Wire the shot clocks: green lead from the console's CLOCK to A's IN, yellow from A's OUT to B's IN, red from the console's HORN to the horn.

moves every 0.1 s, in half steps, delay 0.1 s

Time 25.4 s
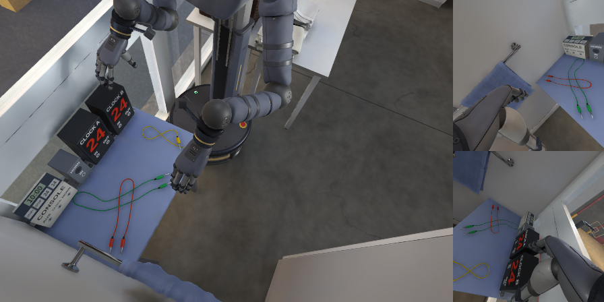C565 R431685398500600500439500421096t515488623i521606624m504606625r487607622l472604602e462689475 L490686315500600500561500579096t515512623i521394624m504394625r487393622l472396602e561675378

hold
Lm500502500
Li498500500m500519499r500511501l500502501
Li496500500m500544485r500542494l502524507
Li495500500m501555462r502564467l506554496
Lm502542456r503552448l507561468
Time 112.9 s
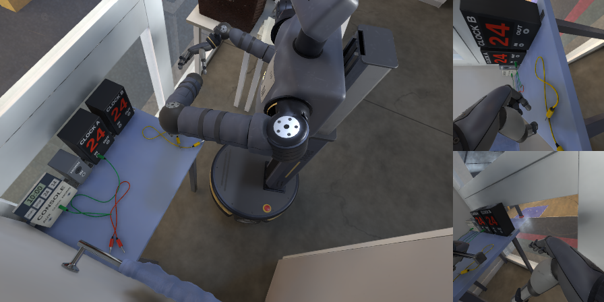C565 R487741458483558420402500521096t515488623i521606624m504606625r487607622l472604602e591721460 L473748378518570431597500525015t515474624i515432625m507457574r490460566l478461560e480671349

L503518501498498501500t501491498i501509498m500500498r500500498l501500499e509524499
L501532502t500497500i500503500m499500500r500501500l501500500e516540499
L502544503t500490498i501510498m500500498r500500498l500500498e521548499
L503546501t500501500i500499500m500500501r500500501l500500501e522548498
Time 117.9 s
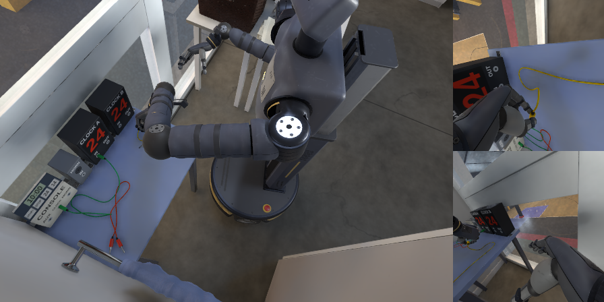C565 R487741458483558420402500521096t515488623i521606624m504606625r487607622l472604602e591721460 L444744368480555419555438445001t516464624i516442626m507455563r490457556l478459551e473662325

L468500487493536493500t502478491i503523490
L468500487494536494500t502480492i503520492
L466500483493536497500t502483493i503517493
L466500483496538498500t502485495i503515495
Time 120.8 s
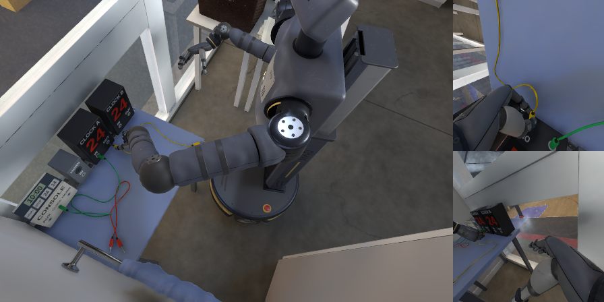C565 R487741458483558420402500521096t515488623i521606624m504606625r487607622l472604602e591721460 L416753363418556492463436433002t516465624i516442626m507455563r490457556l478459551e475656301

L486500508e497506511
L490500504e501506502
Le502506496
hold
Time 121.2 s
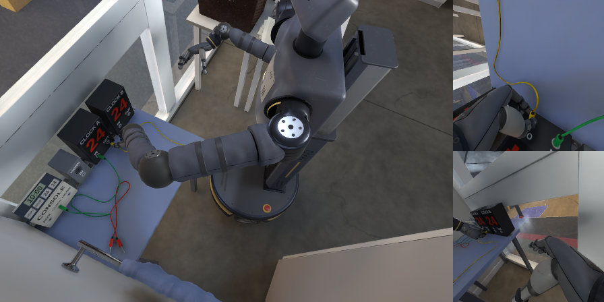C565 R487741458483558420402500521096t515488623i521606624m504606625r487607622l472604602e591721460 L413752365418557493461436434001t516465624i516442626m507455563r490457556l478459551e475657304

hold
hold
L497500502
L494502501t500488497i502512496e502508499
L492502503t500486496i502514495e504514495
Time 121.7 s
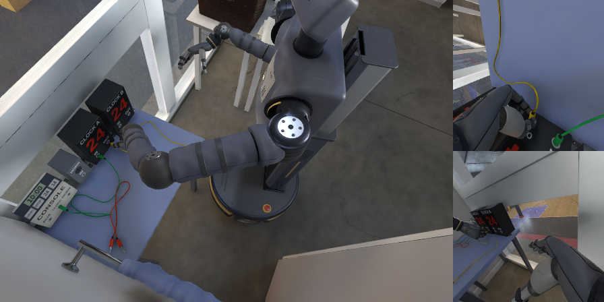C565 R487741458483558420402500521096t515488623i521606624m504606625r487607622l472604602e591721460 L413752365418557493461436434001t516465624i516442626m507455563r490457556l478459551e475657303

L492500503t500484495i503516494e504512495
L492498503t500482493i503519492
Lt501479492i504521491
Lt501477491i504523490
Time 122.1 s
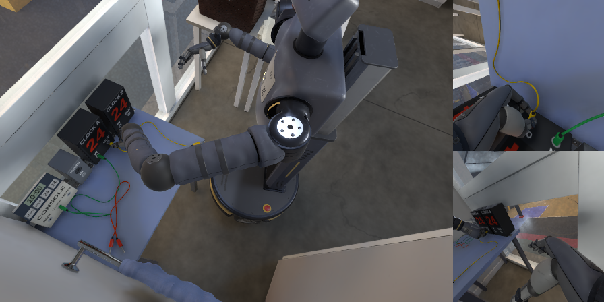C565 R487741458483558420402500521096t515488623i521606624m504606625r487607622l472604602e591721460 L412752365418557493461436434000t516464624i516443626m507455563r490457556l478459551e475659303

Lt502475489i505526488
Lt501481493i503520492
Lt500494498i500507498
Lt500501500i500499500
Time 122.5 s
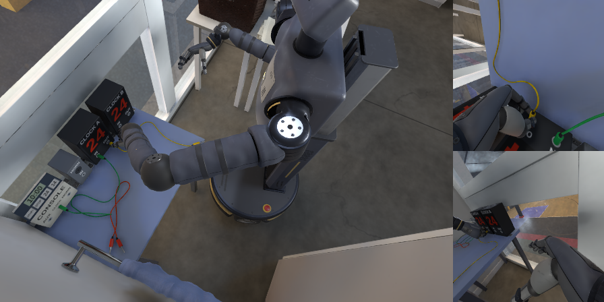C565 R487741458483558420402500521096t515488623i521606624m504606625r487607622l472604602e591721460 L412752365418557493461436434000t516464624i516442626m507455563r490457556l478459551e475659303

Lt500503500i500498500
Lt500503500i499497499
Lt500504500i499497499
Lt500504500i499495499m500502503r500502504l500500503
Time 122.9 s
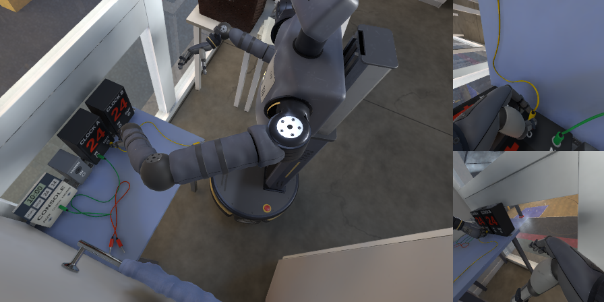C565 R487741458483558420402500521096t515488623i521606624m504606625r487607622l472604602e591721460 L412752365418557493461436434005t516467624i516439626m507455563r490457556l478459551e475659303

Lt500502500i500497500m500501503r500501503l500501503
Lm500501507r500502507l501502506
Lm500500504r500500504l500501503
Li500501500r500500504
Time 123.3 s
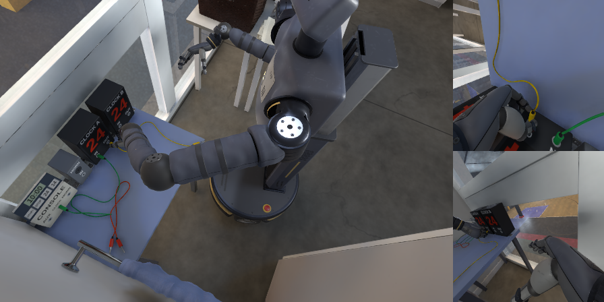C565 R487741458483558420402500521096t515488623i521606624m504606625r487607622l472604602e591721460 L412752365418557493461436434009t515470624i515436625m507456568r490459561l478460555e475659303

L510502496m500501504r500500502l500500502
L516502492r500500502
L520502490
L517502489m499500502r500501501l501500502
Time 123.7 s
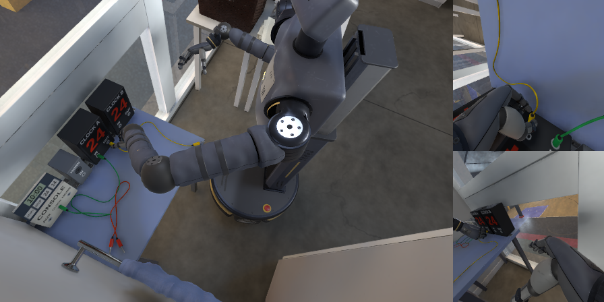C565 R487741458483558420402500521096t515488623i521606624m504606625r487607622l472604602e591721460 L414753364418557493461436434008t516470624i515436625m507457572r490459564l478460558e476660301

L513502494m499499502r500501501
hold
L500500500m500499501r500500501
hold
Lt499497500i500504500
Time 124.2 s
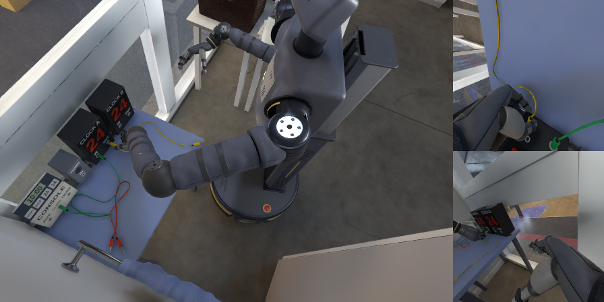C565 R487741458483558420402500521096t515488623i521606624m504606625r487607622l472604602e591721460 L416753363418557493461436434009t516470624i515436625m506457574r490460566l479460559e476660299

Li500505500
Lt499497500i500505500
L500500500t500497500i500506500
Lt501497500i501505500
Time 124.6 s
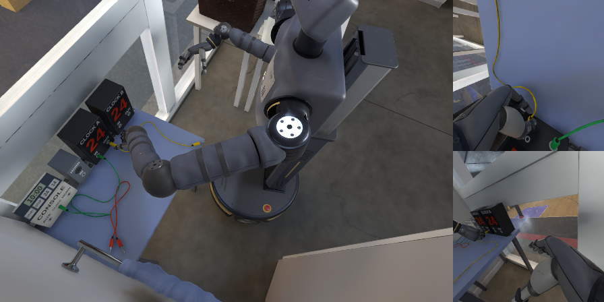C565 R487741458483558420402500521096t515488623i521606624m504606625r487607622l472604602e591721460 L416753363418557493461436434003t515467624i516441626m506456574r490459566l479460559e476660299

Lt501497501i501506500
Lt500497500i501506499
Lt500496500
Lt500494498i501507498
Lt501482493i503519492m500500497r500500498l500500498
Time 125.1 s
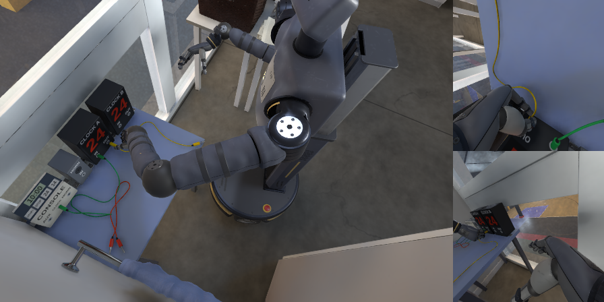C565 R487741458483558420402500521096t515488623i521606624m504606625r487607622l472604602e591721460 L416753363418557493461436434000t515464625i516447626m506456574r490459566l479460559e476660299

Lt503471487i506530485r500500497
Lt504468485i506533482m500500497l501500497
Lt503472487i504529484m500500497r500500497
Lt504471486i506530483m500500497r500500497l501499498
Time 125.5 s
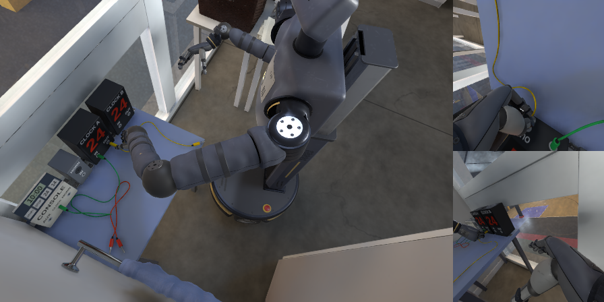C565 R487741458483558420402500521096t515488623i521606624m504606625r487607622l472604602e591721460 L416753363418557493461436434000t515460623i518452624m506456571r490460563l479460557e476660299

Lt503476489i504523487m500500497l500500498
Lt502483493i503516492m500500497r500500497l500500498
Lt502490497i501509496m500500497l500500498
L497500502t502495498i501505498m500500497r500499498l500499498
L493498504t502493498i501507498m500499499
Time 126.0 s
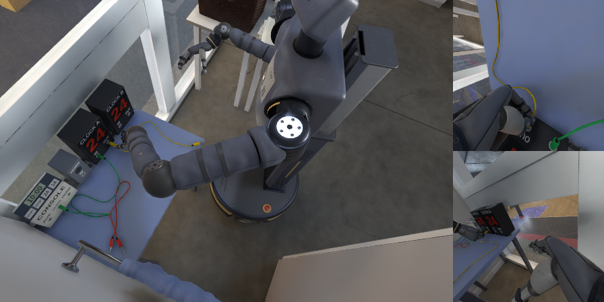C565 R487741458483558420402500521096t515488623i521606624m504606625r487607622l472604602e591721460 L416753363418557493461436434000t513460624i517451625m506456567r490460560l479460554e476660299

L485498507t502492498i501508497m500500501l500499500
L478496509t502491497i501509496r500499501l500500501
L472496512t503489496i502510496
L466496514t503488496i502511496m500500501
